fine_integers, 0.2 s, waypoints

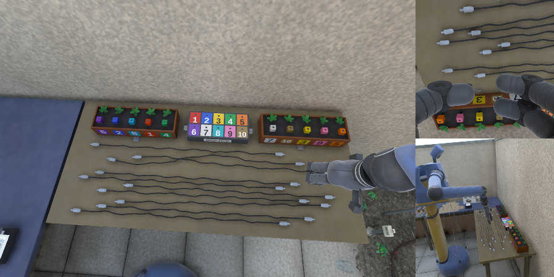R 590 -617 272, 18 -2 -98, 19 98 1, 22, tips 0 -23 158, 15 21 160, -15 21 160. Base. Camera 423 -278 927, 40 2 -91, 2 -100 -1
59036,-61673,27150,2834,29483,-108,2186,0,-2289,15830,1517,2148,15996,-1517,2148,15996,0,0,0

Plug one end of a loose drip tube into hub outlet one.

59982,-60854,26311,2164,29627,-407,2202,0,-2345,15805,1517,2163,15994,-1517,2163,15994,-1,-4,-1
